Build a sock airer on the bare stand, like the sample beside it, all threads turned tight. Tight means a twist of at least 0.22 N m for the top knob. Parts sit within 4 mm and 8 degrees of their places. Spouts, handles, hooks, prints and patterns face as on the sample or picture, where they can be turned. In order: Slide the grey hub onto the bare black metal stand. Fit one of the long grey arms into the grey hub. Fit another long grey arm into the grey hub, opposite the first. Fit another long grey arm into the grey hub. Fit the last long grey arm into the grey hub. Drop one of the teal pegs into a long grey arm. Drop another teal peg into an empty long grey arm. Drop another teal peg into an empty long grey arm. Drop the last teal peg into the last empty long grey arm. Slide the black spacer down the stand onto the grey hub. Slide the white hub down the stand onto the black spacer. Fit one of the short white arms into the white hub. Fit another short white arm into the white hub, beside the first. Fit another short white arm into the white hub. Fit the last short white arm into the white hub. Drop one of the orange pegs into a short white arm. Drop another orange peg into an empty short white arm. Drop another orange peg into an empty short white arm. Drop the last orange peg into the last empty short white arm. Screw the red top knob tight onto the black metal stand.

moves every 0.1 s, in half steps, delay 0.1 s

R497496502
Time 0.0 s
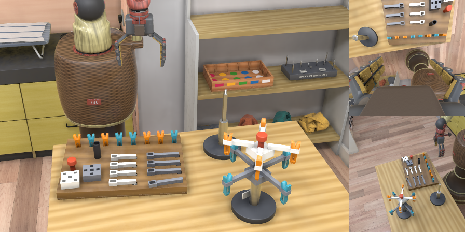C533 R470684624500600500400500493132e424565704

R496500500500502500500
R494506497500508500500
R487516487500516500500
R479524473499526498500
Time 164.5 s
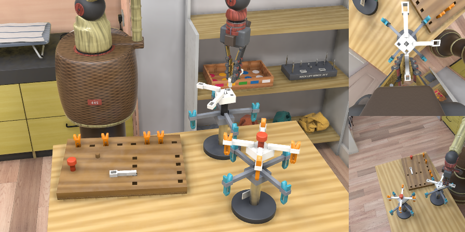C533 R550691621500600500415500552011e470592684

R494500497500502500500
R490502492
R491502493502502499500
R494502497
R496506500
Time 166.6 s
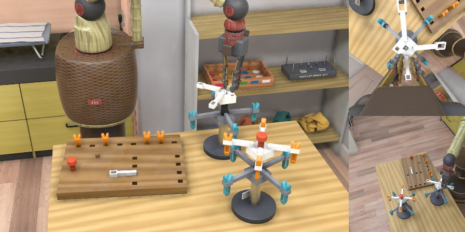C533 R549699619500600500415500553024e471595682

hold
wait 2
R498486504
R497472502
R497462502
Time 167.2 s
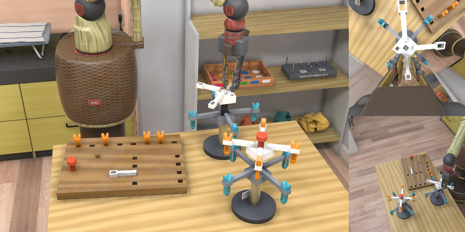C533 R549698619500600500415500553024e471595682

R494462501500502500500
R485468495500508500500
R470476485500514500500
R448486471500518500500
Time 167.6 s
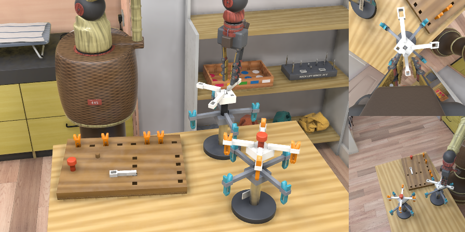C533 R547691618500600500418500557024e469592683

R429492458500522500500
R414498449500524500500
R407506446500522500500
R406514444500522500500
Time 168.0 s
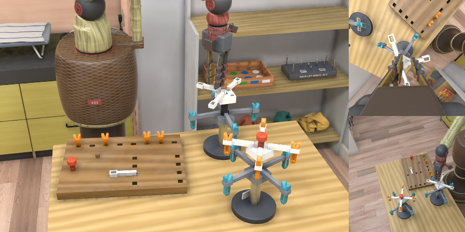C533 R532691608501600500428500569024e462589680

R409522445498524501503
R410530446498522501500
R412540450498522501500
R414546449498522501500
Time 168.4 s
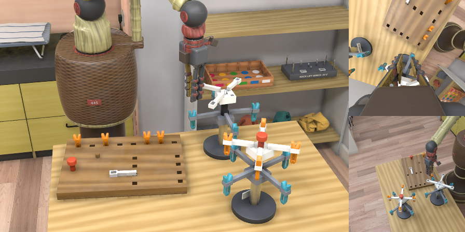C533 R513697595501600500440500580024e454589674

R415548450498520501500
R416552452500520500500
R419554453500520500500
R420556452498520501500
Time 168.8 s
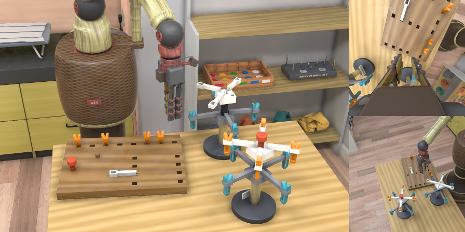C533 R495709584501600501454500589027e448592666

R419556453498520501500
R421556454498520501500
R422558455498520501500
R425560456498522501500
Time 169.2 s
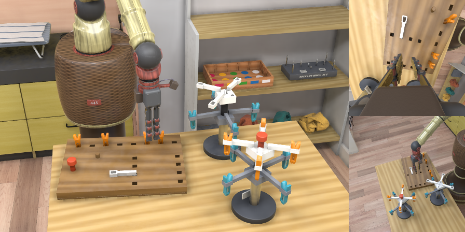C533 R479722573500600501468499595027e442599657

R432562459498522501500
R447560469498522501500
R460556480498522501500
R475550489497518499500
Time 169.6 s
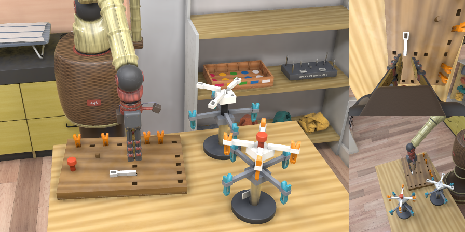C533 R466736564500600501484499599027e437608648

R485542495497512499500
R496532500500506500500
R499522503500502500500
R499510503
